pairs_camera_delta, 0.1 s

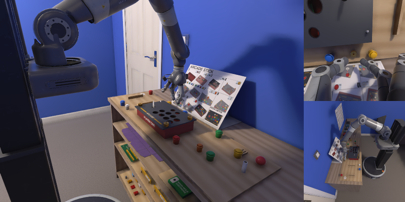R 147 -14 1107, -3 91 41, -37 -39 85, 33, tips 0 -29 176, 30 123 159, 0 27 178, -30 123 159. Base. Camera 477, 1 -93 -36

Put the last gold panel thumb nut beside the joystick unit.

position x=+0 y=+4 z=+2 rotation rx=+0.0 ry=+0.1 rz=+0.0 grip=+1 thumb thumb_x=+0 thumb_y=+0 thumb_z=+0 index index_x=+0 index_y=+2 index_z=-2 middle middle_x=+0 middle_y=+0 middle_z=+0 ring ring_x=+0 ring_y=+2 ring_z=-2 | base forward=+0 left=+0 turn_left=+0.0
